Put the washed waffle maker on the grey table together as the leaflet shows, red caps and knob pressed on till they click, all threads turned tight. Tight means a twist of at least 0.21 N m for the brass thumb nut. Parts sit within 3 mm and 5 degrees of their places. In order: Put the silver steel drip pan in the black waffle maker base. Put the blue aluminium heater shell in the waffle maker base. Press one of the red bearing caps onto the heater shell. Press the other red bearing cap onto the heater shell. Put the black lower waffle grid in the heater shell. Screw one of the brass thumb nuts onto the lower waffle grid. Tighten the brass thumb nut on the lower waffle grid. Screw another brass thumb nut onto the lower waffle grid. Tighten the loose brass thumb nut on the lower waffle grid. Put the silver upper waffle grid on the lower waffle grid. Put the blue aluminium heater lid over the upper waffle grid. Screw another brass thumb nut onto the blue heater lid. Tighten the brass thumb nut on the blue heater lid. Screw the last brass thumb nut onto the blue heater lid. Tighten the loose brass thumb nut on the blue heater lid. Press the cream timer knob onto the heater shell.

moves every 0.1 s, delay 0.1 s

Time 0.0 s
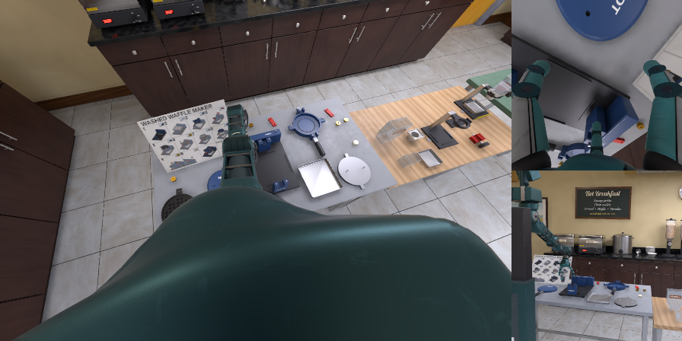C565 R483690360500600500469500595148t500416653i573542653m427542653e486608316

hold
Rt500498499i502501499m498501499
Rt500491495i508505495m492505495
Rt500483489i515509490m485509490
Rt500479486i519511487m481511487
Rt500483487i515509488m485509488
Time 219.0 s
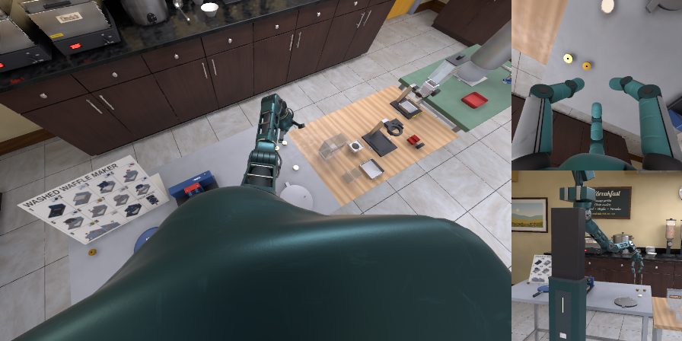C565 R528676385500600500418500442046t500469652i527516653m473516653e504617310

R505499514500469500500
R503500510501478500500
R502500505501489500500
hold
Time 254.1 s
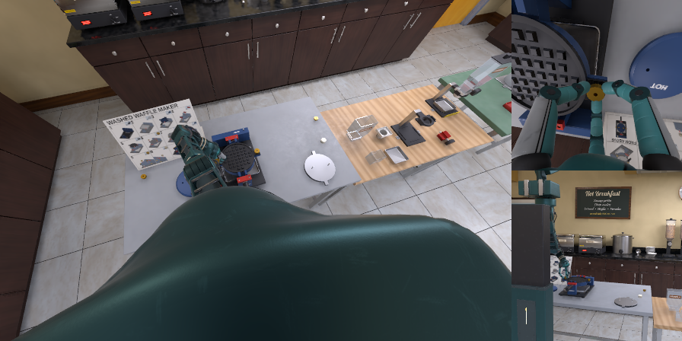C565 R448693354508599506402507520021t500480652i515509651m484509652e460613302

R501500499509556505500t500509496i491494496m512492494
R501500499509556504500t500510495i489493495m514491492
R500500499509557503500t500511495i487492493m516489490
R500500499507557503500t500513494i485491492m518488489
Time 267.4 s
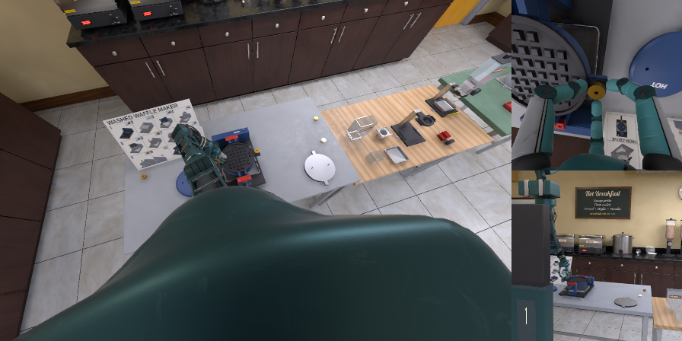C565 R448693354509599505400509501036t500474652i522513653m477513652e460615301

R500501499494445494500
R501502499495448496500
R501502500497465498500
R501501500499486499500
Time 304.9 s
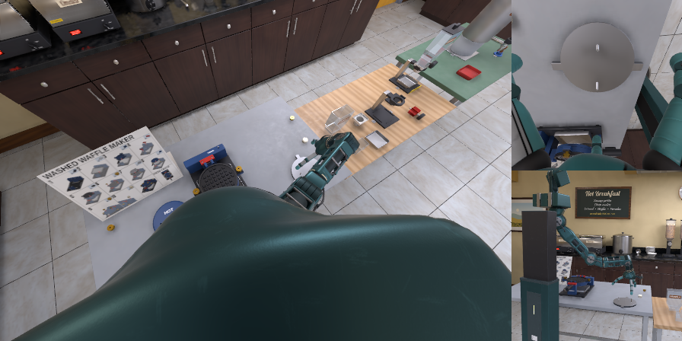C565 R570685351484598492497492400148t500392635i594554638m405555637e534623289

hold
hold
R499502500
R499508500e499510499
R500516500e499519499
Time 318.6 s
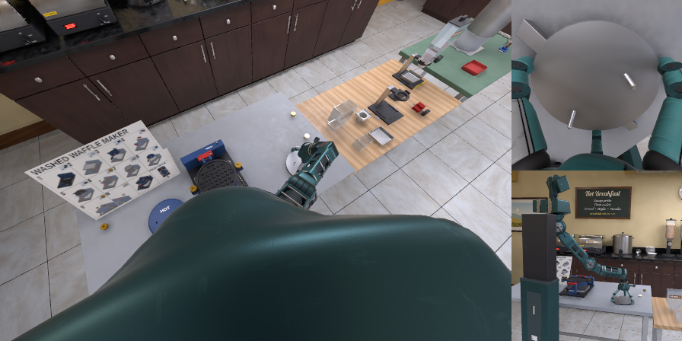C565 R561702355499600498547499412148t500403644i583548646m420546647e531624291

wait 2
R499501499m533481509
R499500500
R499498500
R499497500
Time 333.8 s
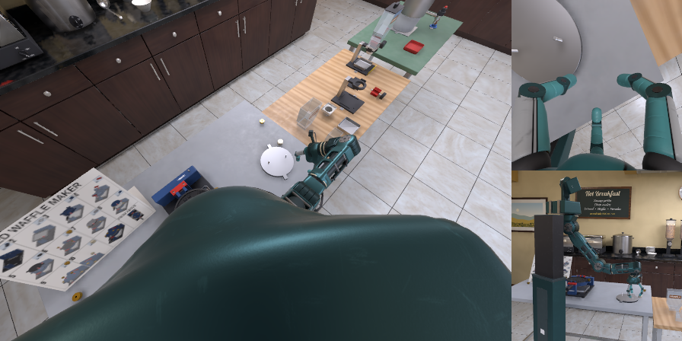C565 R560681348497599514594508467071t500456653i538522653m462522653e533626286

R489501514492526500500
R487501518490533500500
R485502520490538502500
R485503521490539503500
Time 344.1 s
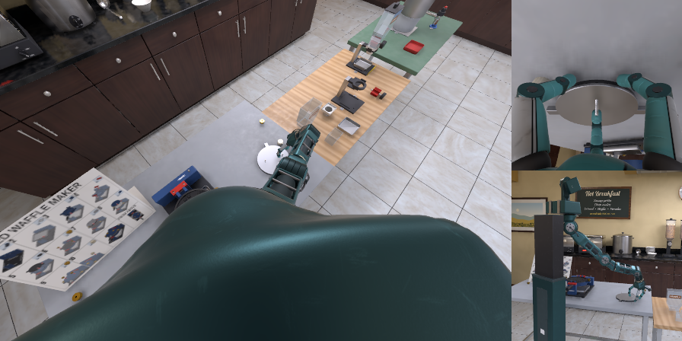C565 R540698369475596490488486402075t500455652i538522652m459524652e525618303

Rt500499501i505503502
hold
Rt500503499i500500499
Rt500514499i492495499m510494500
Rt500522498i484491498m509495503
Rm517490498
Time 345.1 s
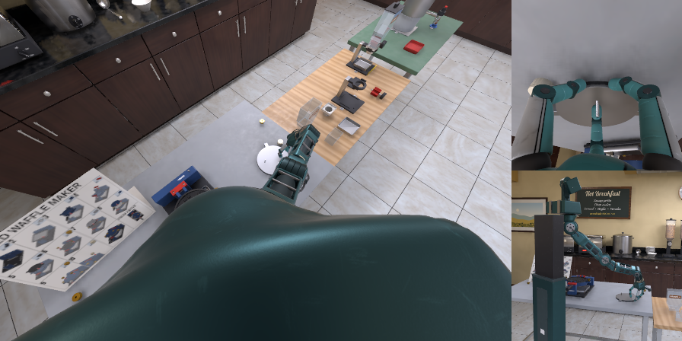C565 R540698369475596490488486402047t500472652i526515652m468518653e525618302

hold
Ri495498499
Ri495498499
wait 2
R500501499499499502500
hold
R500502499499500503500
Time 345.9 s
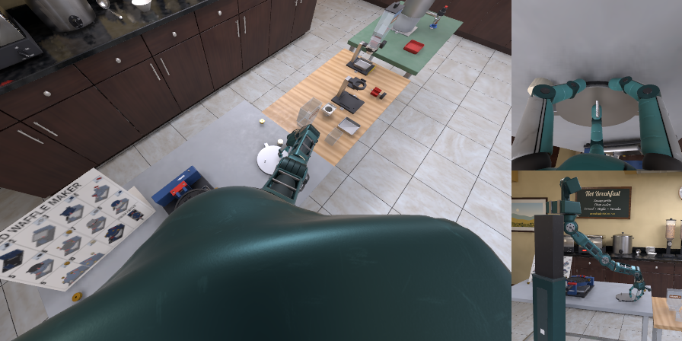C565 R540699369474596489488486402047t500472652i526515652m468518653e525617303

hold
R499503499499500502500
hold
hold
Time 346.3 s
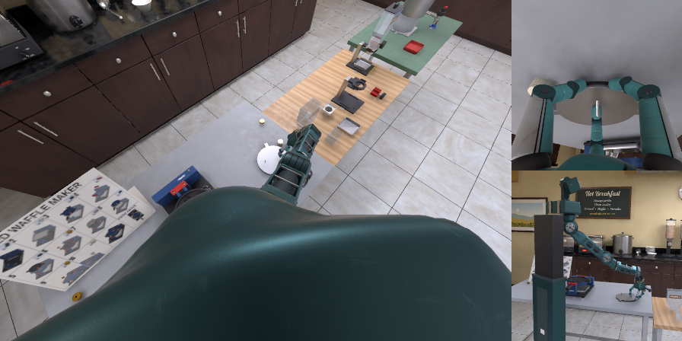C565 R540699370473595489489485402047t500472652i526515652m468518654e527614306

hold
Rt500497501i493496501
Rt500496502i489494501
Rt500495502i490494502
Rt500495501i489494500
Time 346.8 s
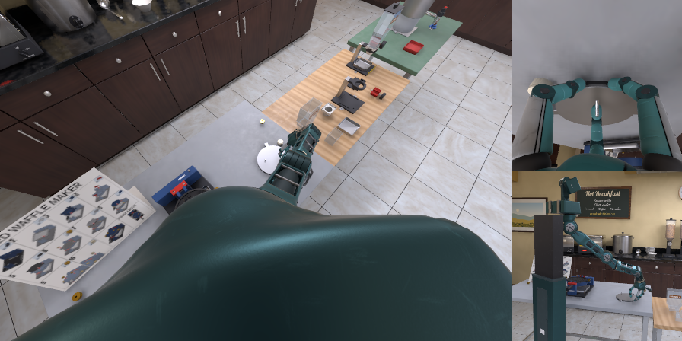C565 R541698370473596488489485402047t500470653i525514654m468519654e527613306

Rt500497501i487492498
Rt500500499i486492495
R497504500t500504499i501501497
Rt500504499i509505498m507496497
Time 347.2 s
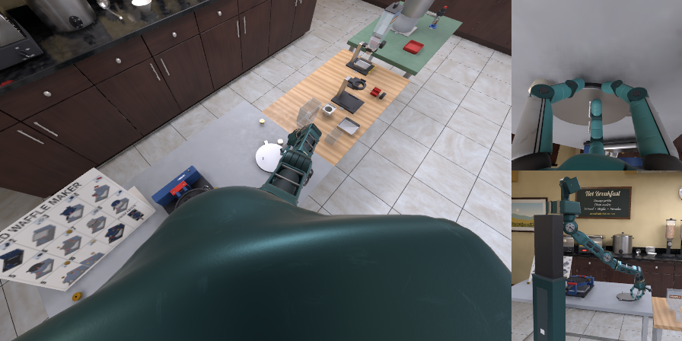C565 R541698370473596489489485402026t500470652i514508652m485509648e527613306

Rt500504500i509505498
Ri507504500m505497497
Rt500501501i502501501m507496495
Rt500499502i500500502m507496495
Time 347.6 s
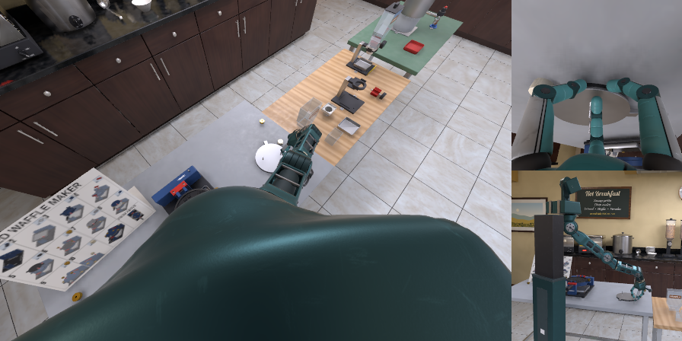C565 R540699370472595489489485402027t500473652i524514651m490506645e527613306

R499501499t500497502i498499501
R499492498t500494502
R498482498499499500500t500492501
R497475499500495500500t500494499
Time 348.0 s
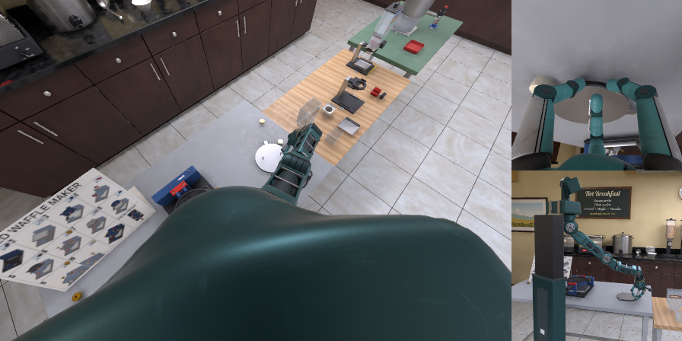C565 R540696369472595488489484402024t500469654i523513652m496502641e526615304

R496474500501488500500t500500499
R494480499502476499500t500503499
R491487499503466499500t500505499
R489492499504460499500
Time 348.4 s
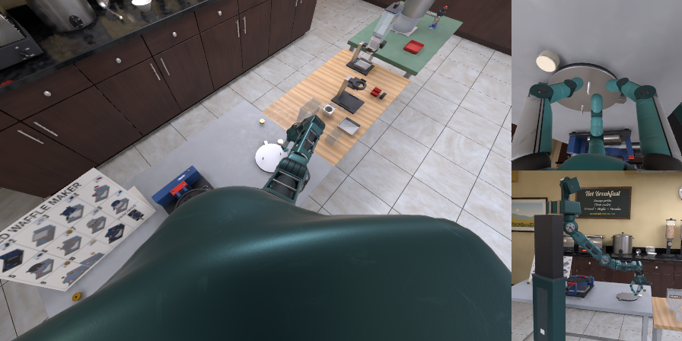C565 R538687369477596484514487402025t500468653i522513652m496502641e525618302

R489494498504458500500
R489496497504457500500
R489496497504457501500
R487495495504458502500
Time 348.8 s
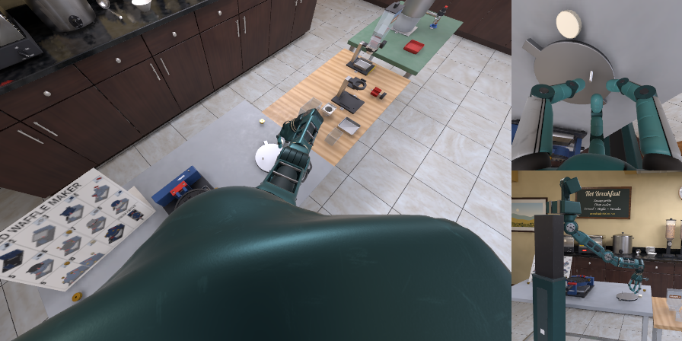C565 R534685367489597479568492427023t500470652i522513652m496502641e525612308

R486494494505458502500
R487495495506458501500
R488496498507458500500
R489498501508458499500
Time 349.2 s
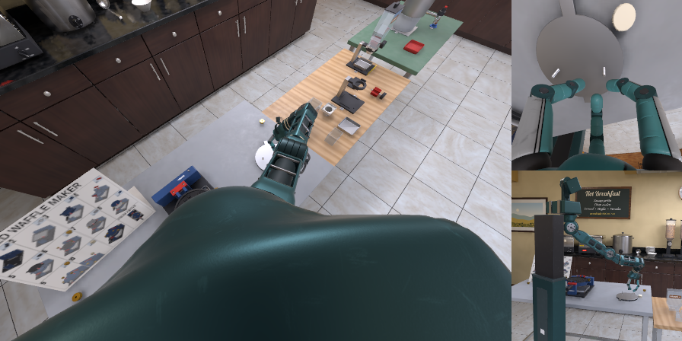C565 R529683366500599484598497480023t500470652i522513652m496502641e523607313

R489499505508458498500
R491501507508458497500
R491501508508458496500
R491502507506458495500
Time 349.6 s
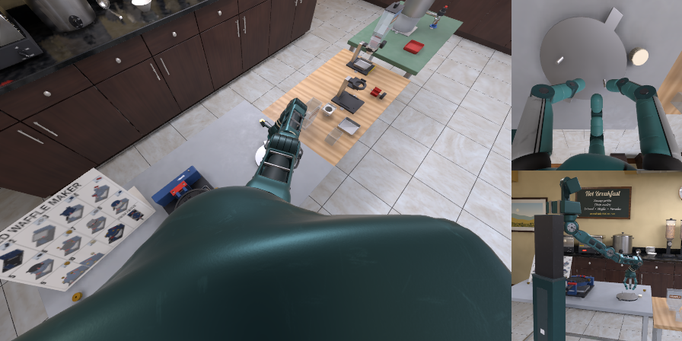C565 R525683368509600499591492540023t500471652i522513652m496502641e518605315

R491502505504458495500
R491501504501457495500
R491502502499457495500
R491501501498458495500
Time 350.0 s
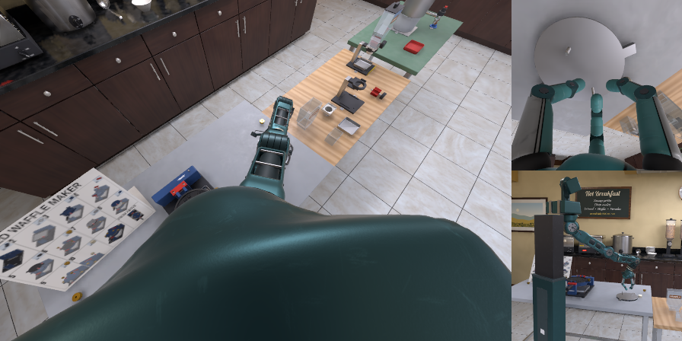C565 R521684371513599511550484585023t500471652i522513652m496502641e511605317

R491502500496458495500
R491502500495458495500
R491501501494458495500
R489502499492458494500
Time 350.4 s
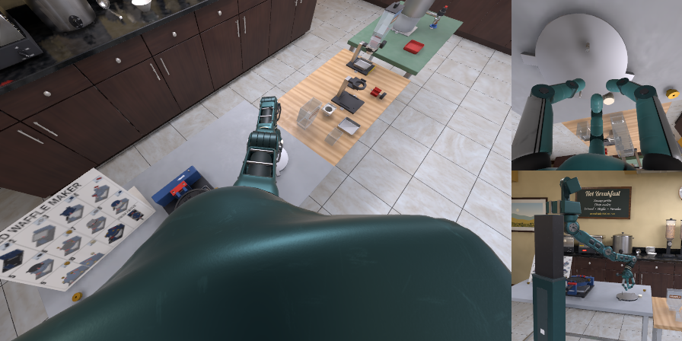C565 R518685371512598513490488599023t500471652i522513652m496502641e504605318

R488501499491458494500
R487503497489459494500
R486503494487460493500
R485502490486460492500
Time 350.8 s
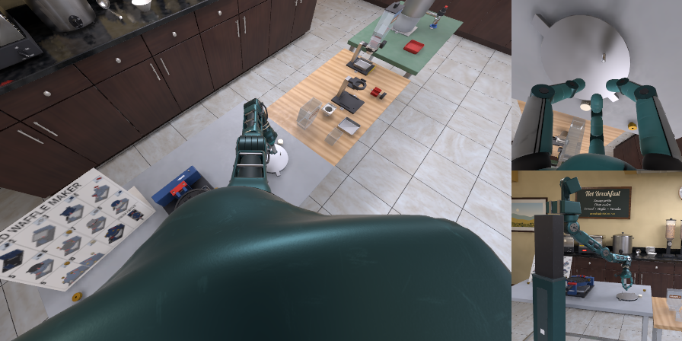C565 R513685370514599506434505575023t500471652i522513652m496502641e496608317

R486501486486461492500
R487500482488461492500
R487500480490460493500
R488501483493460494500
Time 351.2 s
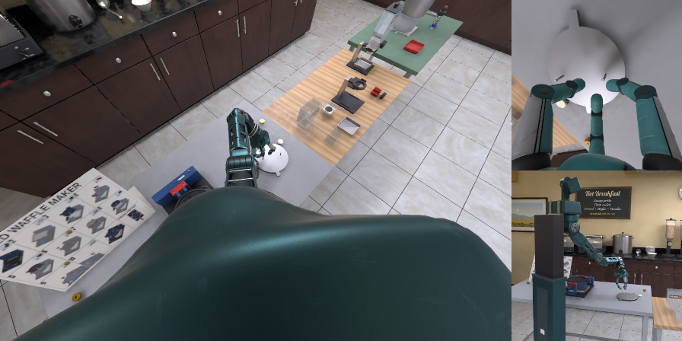C565 R507686363524597499406524524023t500471652i522513652m496502641e488620306

R490502490497462495500
R493503495499470496500
R495504498499479498500
R498503500500489499500
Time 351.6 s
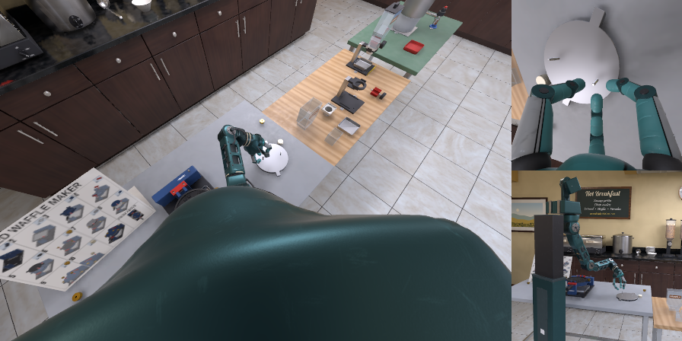C565 R504686360530595508408531476023t500471652i522513652m496502641e486634288

hold
hold
hold
Rt500493500i511507500m500500504
Ri514508500m481511510
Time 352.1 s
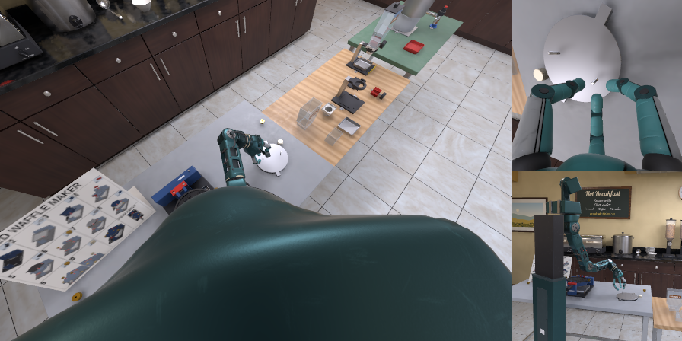C565 R504687360530595510410531471023t500470652i522513652m496502641e486635285

Ri514508500
Ri509505500m483510507
Rm484509503
Rm484509502
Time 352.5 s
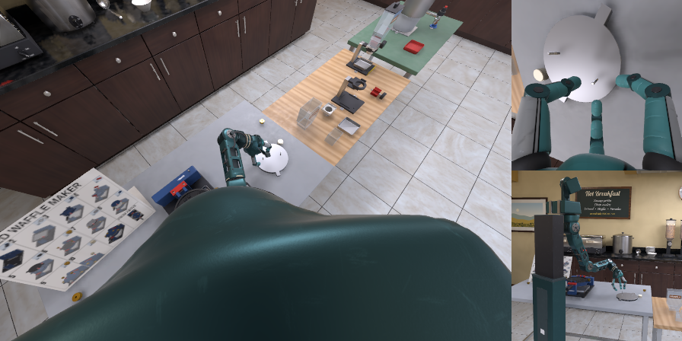C565 R504687360530595510410531471053t500464652i537521652m478513651e486635285

Rm485508501
hold
hold
hold
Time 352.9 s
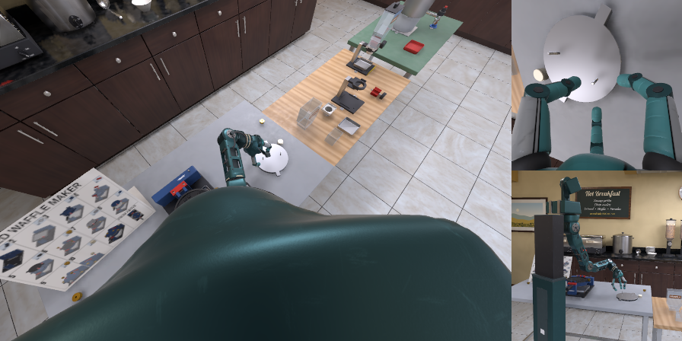C565 R504687360530595510410531471066t500464652i538522652m463521653e486635285

hold
R497509500
R495518500499501500500
R495522500
R497520501
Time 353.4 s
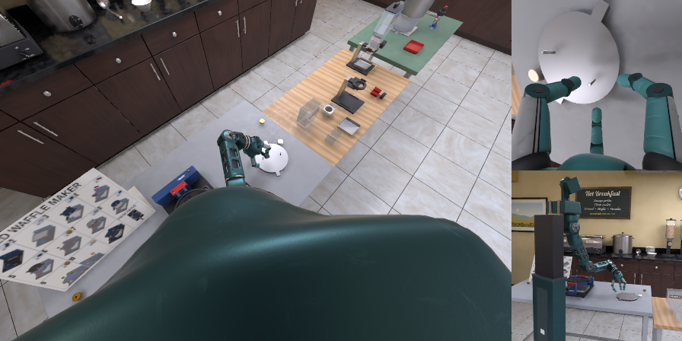C565 R503691360530595509409531471066t500464652i538522652m462522653e486635286

R499516500
R500511499
R500506500501500501500
R500502500
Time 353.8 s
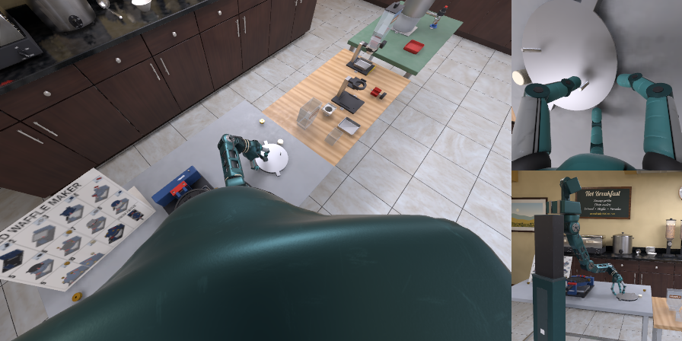C565 R502698360530595509409531471066t500464652i538522652m462522653e485634287

Rm499501500
Rm498501500
Rm497502500
Ri501501501
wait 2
R501501500500500499500m499501501
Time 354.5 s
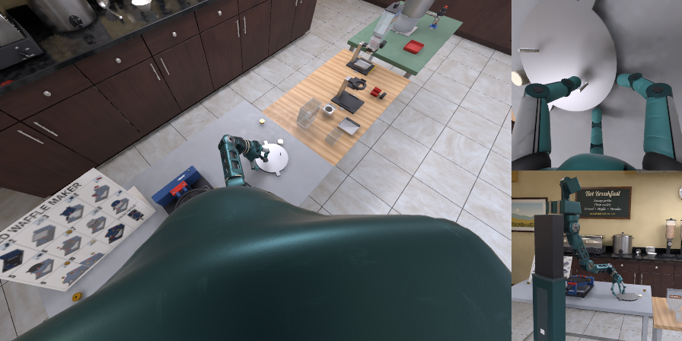C565 R502698360529595509409530472068t500464652i538522653m460523652e485634287

R502501500500500498500i502501501m500500501
R502502500500500497500m502499501
Ri502501500m503498501
Rm504497500
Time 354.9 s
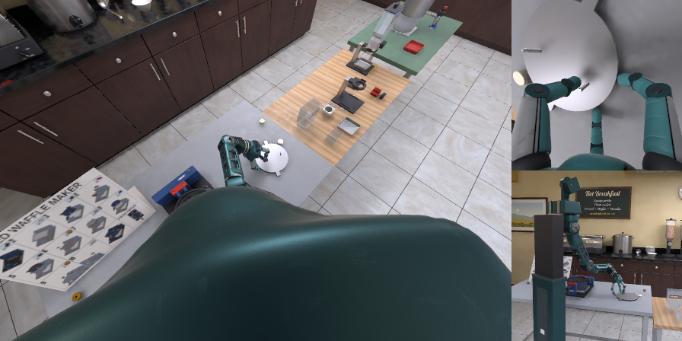C565 R502698360531594510410533472068t500464652i539523653m460523653e485634288

R501503499500500499500i500500499m505497500
R501503499m504498499
hold
Rt500510500i499499500m496502499
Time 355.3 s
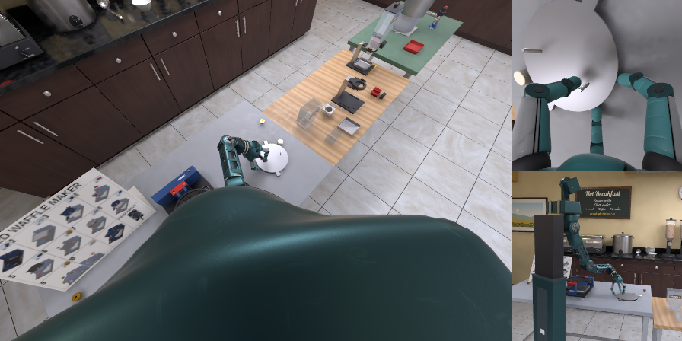C565 R502698360532594510410533472065t500464652i539523652m464521653e485634287

Rt500517500i498499501m494504500
R501502500i498499502m492505500
Rt500519499m491505501
Rt500521497
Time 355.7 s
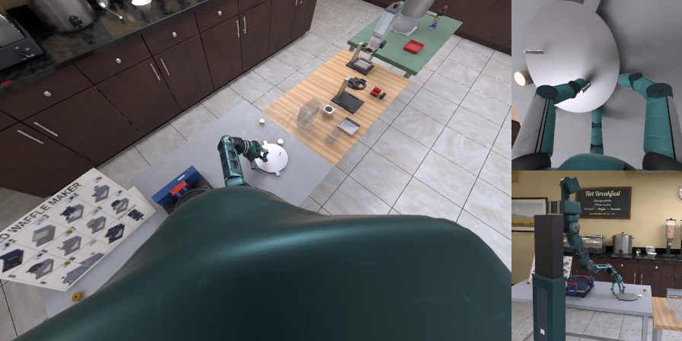C565 R502698360532594510410533472062t500473654i539522653m459523652e485634288

Rt500523494m498501502
Rt500526489i495497500m503498502
Rt500502496i496497499m507496500
Rt500497495i492495497m513493498
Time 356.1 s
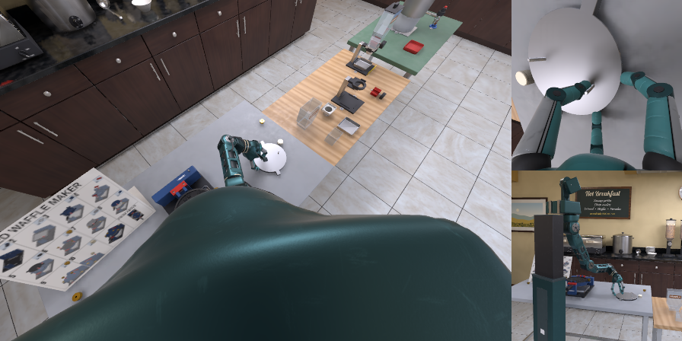C565 R502697360532594510410533472063t500481655i543525654m456525653e485634288

Rt500493495i490494497m516491497
Rt500498493i487493496m518489496
Rt500505495i488493497m517490496
Rt500509499i493496499m509495498
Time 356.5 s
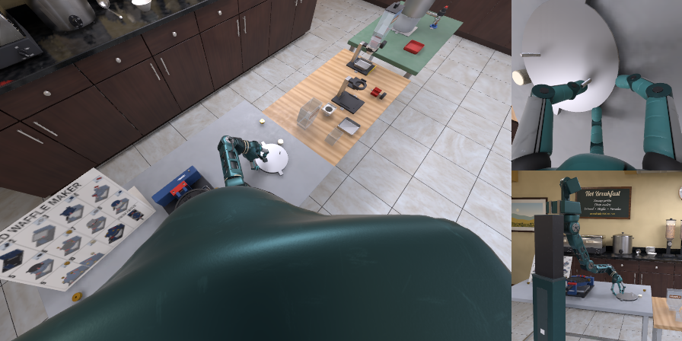C565 R502698360532594510410533472050t500475648i534519650m469518651e485634287

hold
hold
hold
hold
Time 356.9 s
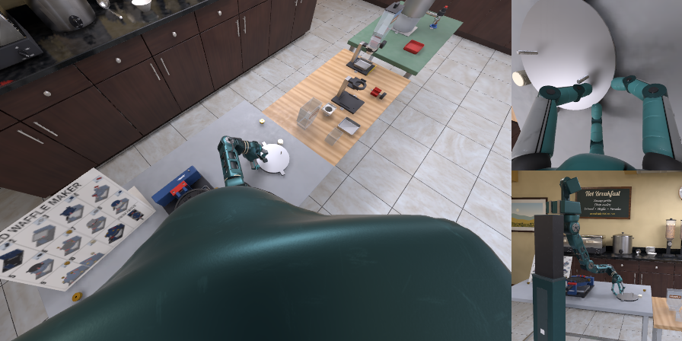C565 R502698360532594510410534472037t500483649i529517650m474515650e485634287

Rt500497504i512507503m484509503
R501499500i517510503m479512503
R500490500i517510503m479512503
R500480499i513508502m483510501
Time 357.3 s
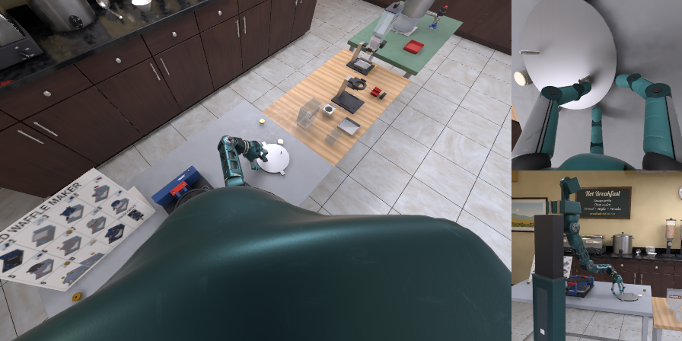C565 R502698360532594510410534472057t500481652i540523653m461523652e485634287

R499475500i501501500m497501500
R500476500i494496499m506496499
R500485500i492495499m510494500
Rm508495500
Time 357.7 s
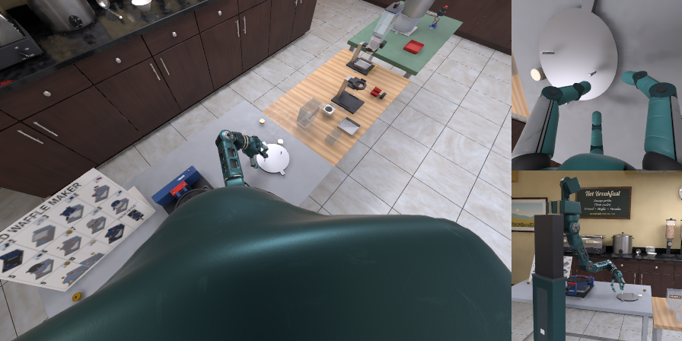C565 R502688360532594510410534472064t500480653i543525653m455526653e485635286

Ri497498500
R500500500t500497500i494497500m506497500
Rt500487500i494496500m506497500
Rt500480500i500500499m500500499
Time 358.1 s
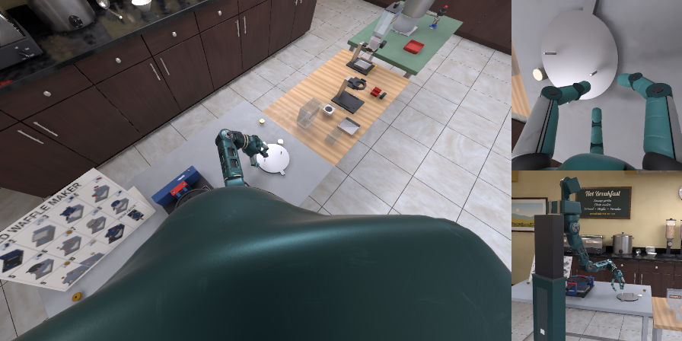C565 R502687360532594510410534472055t500479653i538522653m463522653e485635285

Rt500476500i507504500m493504500
Rt500475500i513507500m487507500
Rt500478500i515509500m484509500
Rt500480500i516509500m484509500
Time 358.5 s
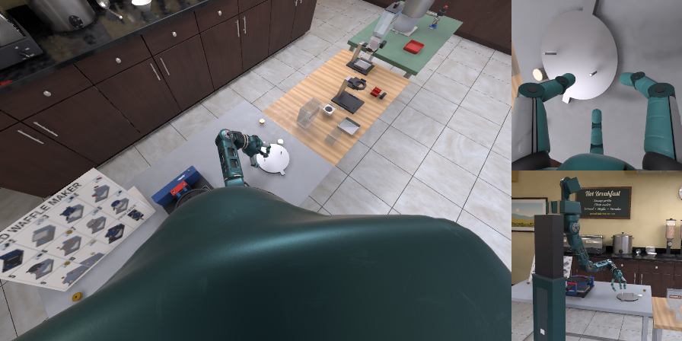C565 R502687360532594510410534472084t500450653i544525653m456525653e485635285

Rt500483499i516510499m484510499
Rt500481500i515509500m484509500
Rt500481499i513507500m484509499
Rt500481497i516509497m484509497
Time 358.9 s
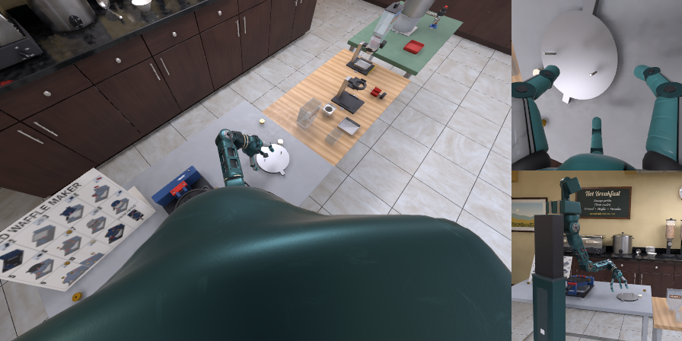C565 R502687360532594510410534472131t500426653i563537653m436537653e485635285

Rt500482493i517510493m484509493
Rt500484491i518510490m484509490
Rt500483488i518510488m483510488
Rt500485489i515508490m486508490
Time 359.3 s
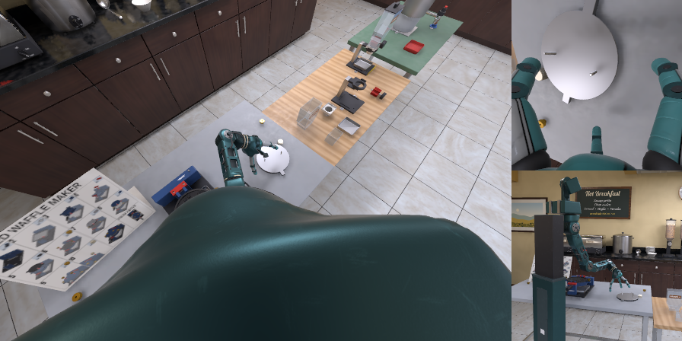C565 R502687360532594510410534472148t500404645i583548646m417548646e485635285

Rt500490492
hold
R501497501t500513510i496498501m504498502
R505488502500499501500t500516512i491495506m510494507
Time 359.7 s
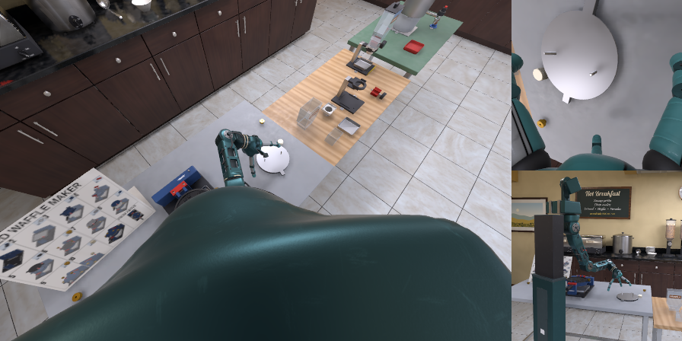C565 R502687360532594510410534472148t500392636i594554638m406554638e485635285

R512476504499497503500i490494507m511494508
R522467507498495506500t500511507i490494508m510494508
R532462511497493508500t500509505i491495507m510494507
R539461513496491510500i489493508m511494507
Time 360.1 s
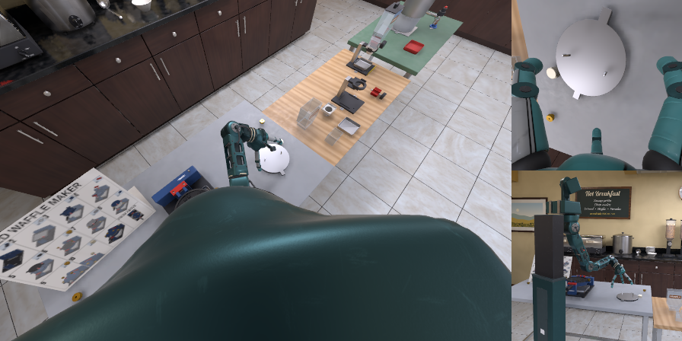C565 R509677362526596509410527466148t500410649i583548646m418547646e488635286

R541462515496491510500t500507502i489493506m511494505
R541465515496491510500t500506501i488493504m510495503
R537469513496491509500i489494501m508495501
R529476510496493507500t500504500i490494500m510494500
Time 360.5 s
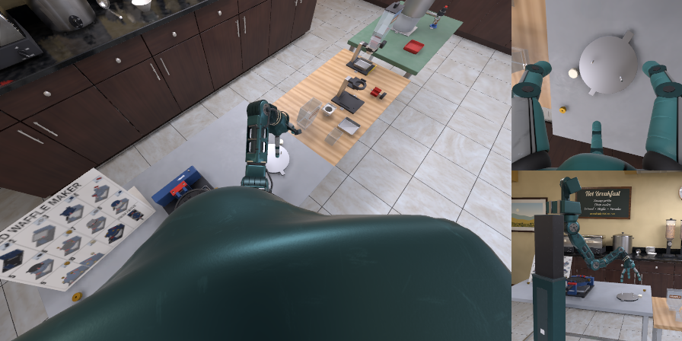C565 R525661368510599506413512453144t500419652i570540653m430540652e498631294

R519485506497496504500t500504500i490494500m511494500
R509493503499498502500t500507500i490494500m511494500
Rt500510500i490494500m511494500
Rt500510500i490494500m511494500
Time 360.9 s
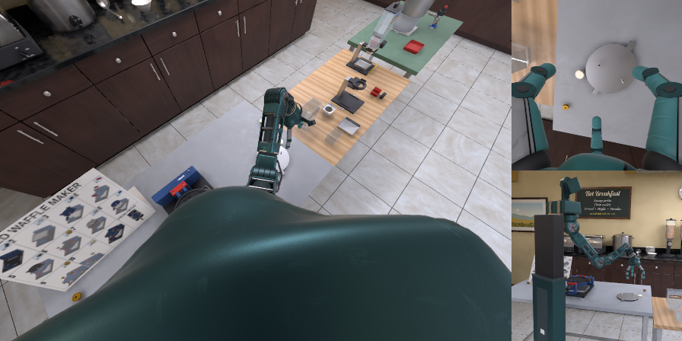C565 R532656371504600502415505448121t500426653i557533653m443533652e505625300

Rt500509500i490494500m511494500
R500500500t500508500i490494500m511494500
Rt500508500i490494500m511494500
Rt500509500i490494500m511494500
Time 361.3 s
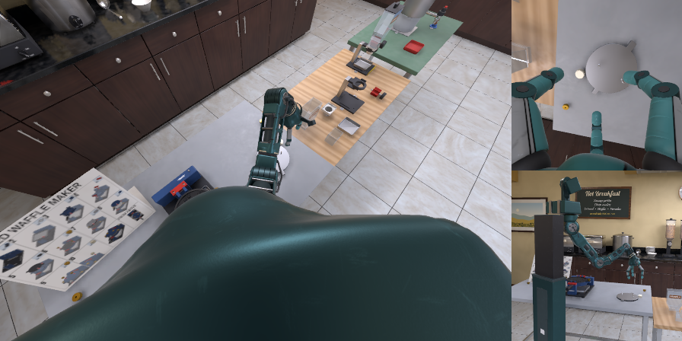C565 R532656371504600503415505448094t500437653i545526653m456526652e505625300

Rt500510500i490494500m510494500
R499503500t500510500i490494500m510494500e500503500
R500509500t500510500i489494500m510494500e500510500
R500517500t500512500i489494500m510494500e500517500
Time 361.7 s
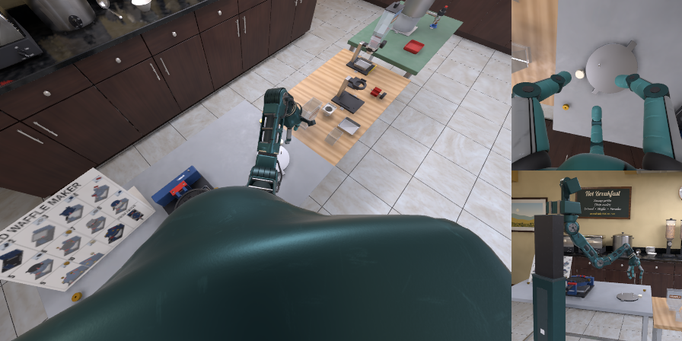C565 R532656371504600503415505448068t500449653i534520653m468519652e505625300

R500523500t500512500i489494500m510494500e500522499
R500528500t500512500i490494500m510494500e499524498
R500526500t500513500i495497500m504497500e500523499
R500522500t500513500i496497500m504498500e500522500
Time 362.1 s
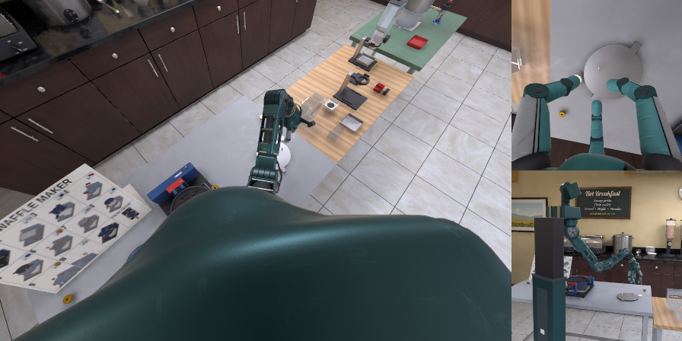C565 R532658371504600502415505448040t500464653i522512653m479512653e505625300

R500520500t500513500e500522500
R500522500t500505498i491495497m509495497e500522500
R500522500t500514493i480488489m520488489e500522500
R500521500t500501500i499500500m501500500e500522500
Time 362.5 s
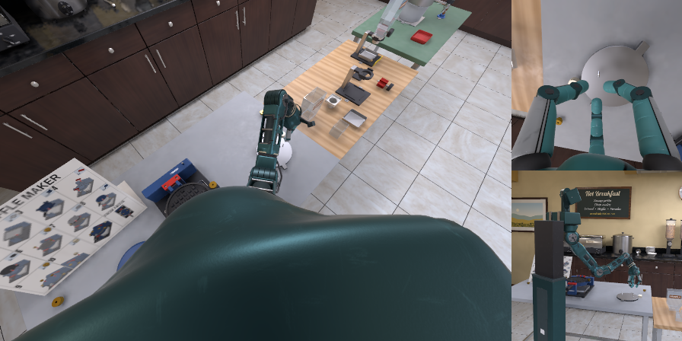C565 R532657371504600503415505448023t500477652i516509652m484509651e505625300

R500521500t500508498i495497497m505497497e500522500
R500520500t500496503i511506505m489506505e500521500
R500517500t500498502e500520501
R500510500e500515502
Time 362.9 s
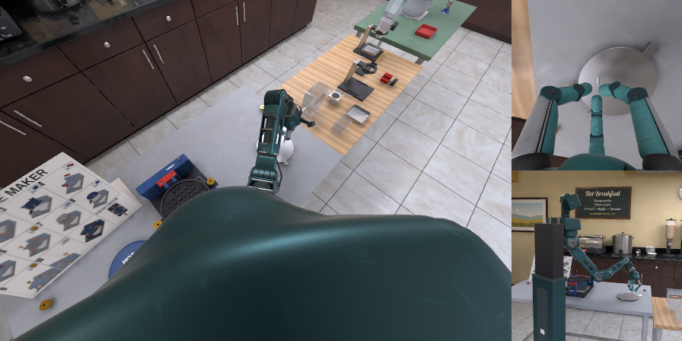C565 R532657371504600503415505448015t500482651i513507650m488507650e505625300

Rt500498501m496502502
hold
hold
hold
